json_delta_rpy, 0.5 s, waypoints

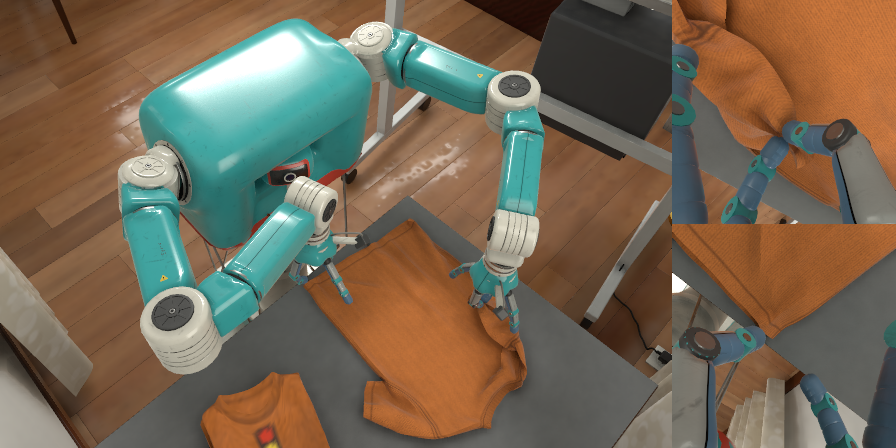R 294 -103 871, 0 0 -100, -1 -100 0, 40, tips 0 -26 123, 95 0 110, 0 27 123, -95 0 110. L 550 97 848, 0 -4 -100, -4 -100 4, 0, tips 0 8 122, 76 0 122, 0 -5 119, -76 0 122. Base. Camera 760 -471 1841, -43 39 -81, 68 74 0

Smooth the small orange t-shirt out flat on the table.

{"right": {"position": {"x": 0.0, "y": -0.3, "z": -0.4}, "grip": 0.32, "thumb": {"thumb_x": 0.0, "thumb_y": 0.1, "thumb_z": 0.2}, "index": {"index_x": 2.1, "index_y": 0.0, "index_z": -2.0}, "middle": {"middle_x": 0.0, "middle_y": -0.6, "middle_z": 0.1}, "ring": {"ring_x": -2.1, "ring_y": 0.0, "ring_z": -2.0}}, "left": {"position": {"x": 14.2, "y": 24.1, "z": 20.3}, "rotation": {"roll": -5.3, "pitch": 0.5, "yaw": -4.2}, "thumb": {"thumb_x": 0.0, "thumb_y": -12.0, "thumb_z": -7.6}, "index": {"index_x": 0.7, "index_y": 0.0, "index_z": -0.3}, "middle": {"middle_x": 0.0, "middle_y": 13.6, "middle_z": -9.2}}, "base": {"forward": 0.2, "left": 0.0, "turn_left": 0.0}}
